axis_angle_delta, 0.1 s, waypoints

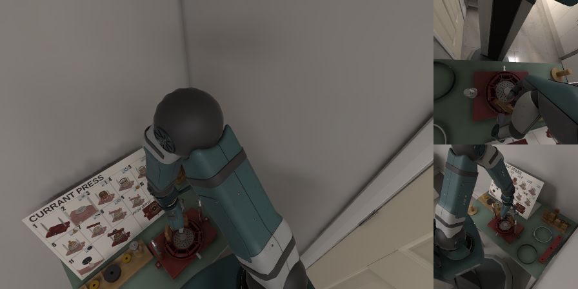R 389 127 127, 48 -26 -84, -79 27 -54, 24, tips 17 20 107, 16 73 108, 6 44 74. Base. Camera 14 143 875, 64 -26 -72, -38 -93 0

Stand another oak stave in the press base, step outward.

position: 1.2 -0.5 2.1; rotation: 0.01 -0.15 -0.99 6.8; gripper: 2.4; thumb: 0.0 -0.1 0.0; index: 0.0 0.1 0.0; middle: 0.0 0.0 0.0
base: 0.0 0.0 0.0
